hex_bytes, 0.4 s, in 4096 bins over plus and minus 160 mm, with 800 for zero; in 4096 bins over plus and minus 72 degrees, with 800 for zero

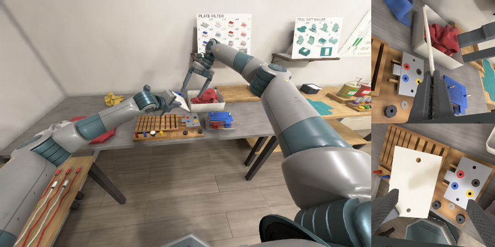R 38 359 700, -42 90 -11, 84 43 33, 120. L -40 384 606, 45 50 74, 62 -77 15, 3. Base. Head -18 41. Camera 613, 0 66 75, 100 0 0

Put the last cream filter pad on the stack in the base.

80D7F28008017FE8100F579F88D8A278581379AFFF800800800800800
